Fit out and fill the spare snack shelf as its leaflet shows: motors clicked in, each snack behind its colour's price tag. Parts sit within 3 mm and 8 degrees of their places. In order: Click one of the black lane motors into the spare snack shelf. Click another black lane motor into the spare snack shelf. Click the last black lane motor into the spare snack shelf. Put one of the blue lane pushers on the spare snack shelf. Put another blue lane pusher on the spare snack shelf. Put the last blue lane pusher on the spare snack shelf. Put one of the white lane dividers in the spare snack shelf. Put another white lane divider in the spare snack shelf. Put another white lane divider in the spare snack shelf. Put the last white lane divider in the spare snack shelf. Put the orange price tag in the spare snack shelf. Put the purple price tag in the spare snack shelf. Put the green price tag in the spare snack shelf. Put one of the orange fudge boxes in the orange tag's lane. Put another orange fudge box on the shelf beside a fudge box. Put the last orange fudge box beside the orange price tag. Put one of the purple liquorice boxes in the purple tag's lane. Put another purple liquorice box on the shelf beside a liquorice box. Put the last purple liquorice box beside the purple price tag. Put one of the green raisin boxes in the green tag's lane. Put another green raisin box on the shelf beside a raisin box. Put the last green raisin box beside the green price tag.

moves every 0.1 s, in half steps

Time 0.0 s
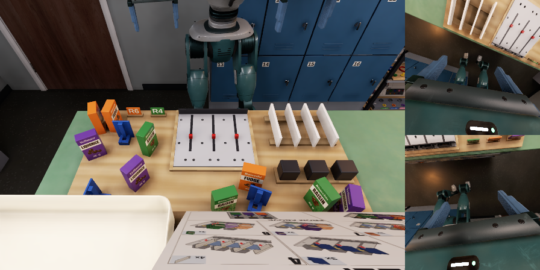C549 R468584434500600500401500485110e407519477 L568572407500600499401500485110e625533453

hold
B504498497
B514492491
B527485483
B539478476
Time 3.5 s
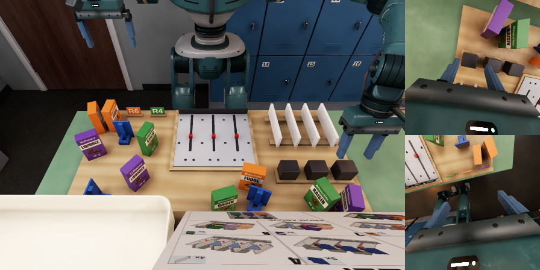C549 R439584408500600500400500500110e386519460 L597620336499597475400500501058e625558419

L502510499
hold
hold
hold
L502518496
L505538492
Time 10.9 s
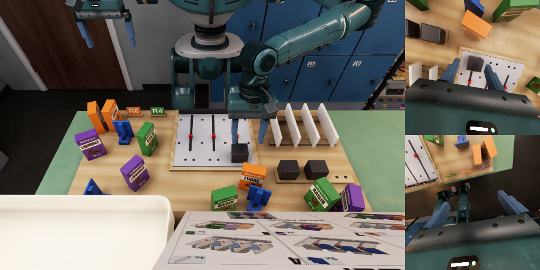C549 R439584408500600500400500500110e386519460 L535618347500597476400500500058e598557400

L611502470517500501500
L612504472516500499500
L608502472516500499500
L608504469516500499500
L608510472516500499500
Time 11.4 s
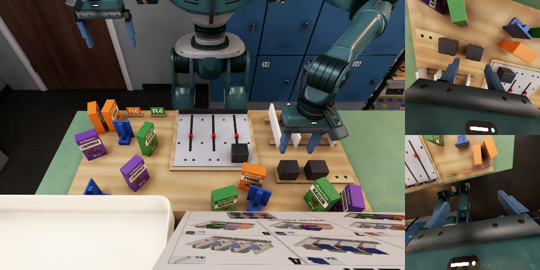C549 R439584408500600500400500500110e386519460 L565619339500600492400500501058e608558405

L592516477513500499500
L565526483509500499500
L534530490
L514520496502500499500
hold
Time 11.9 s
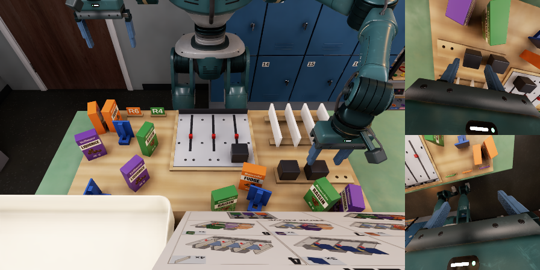C549 R439584408500600500400500500110e386519460 L580625335500600500400500501058e608561405

hold
hold
hold
L500524500
L500546500
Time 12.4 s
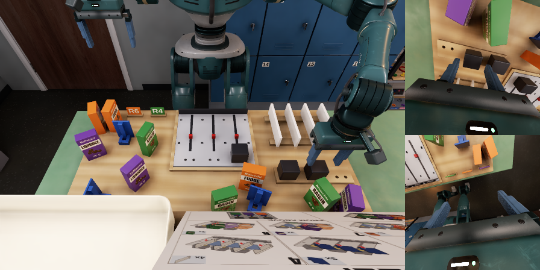C549 R439584408500600500400500500110e386519460 L580626335500600500400500501058e607562405

L500556500
L500550500
L500530500
L500510500
hold
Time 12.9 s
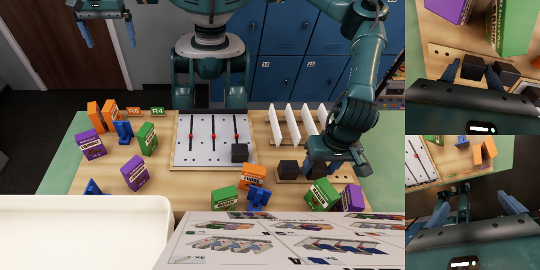C549 R439584408500600500400500500110e386519460 L580636335500600500400500501058e606567404

hold
L500500500499500498479
hold
L500500500500500500500
hold
hold
